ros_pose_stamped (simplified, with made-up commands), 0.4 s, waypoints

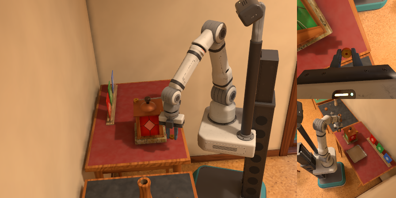R 258 386 83, 0 1 -100, -100 3 0, 26. Base. Camera -48 1533 997, 29 -81 -51, -95 -30 -6
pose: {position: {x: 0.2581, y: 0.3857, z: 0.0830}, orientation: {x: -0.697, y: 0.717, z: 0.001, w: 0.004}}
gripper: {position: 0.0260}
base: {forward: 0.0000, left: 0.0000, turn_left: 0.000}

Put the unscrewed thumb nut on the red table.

pose: {position: {x: 0.2512, y: 0.3921, z: 0.0340}, orientation: {x: -0.539, y: 0.843, z: 0.002, w: 0.005}}
gripper: {position: 0.0198}
